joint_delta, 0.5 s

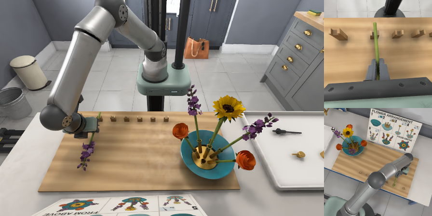R joints 28 43 1 86 -6 78 -27, 468 -242 40, -44 11 -89, -2 99 14, 6. Torso joints 430. Camera 868 17 593, -69 3 -72, 1 100 3

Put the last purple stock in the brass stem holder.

R536496607437615566352494
